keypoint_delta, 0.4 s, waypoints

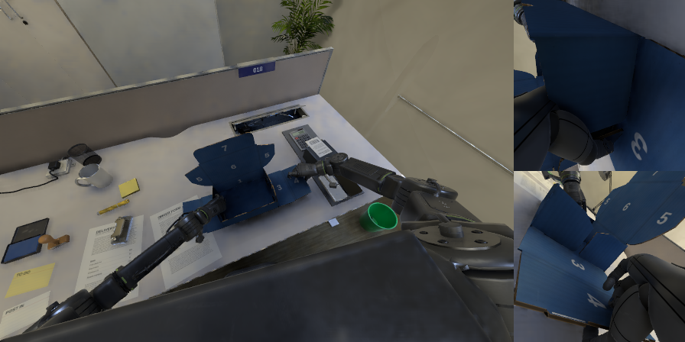R 171 672 399, -37 93 4, -92 -37 8, 28, tips 13 12 90, 13 67 91, 5 36 62, -8 34 56, -18 33 50. L -172 697 297, -26 72 65, -93 0 -37, 0, tips 11 -30 104, 17 -40 105, 4 -43 104, -11 -43 103, -24 -41 92. Base. Camera 1459, 0 83 56, 100 0 0

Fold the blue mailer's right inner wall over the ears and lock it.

R485500496505502499496499499t500500500i500500500m500500500r500500500l500500500 L518503507493499498493499499t504484495i500506498m500502499r501504499l501501500 B500500500
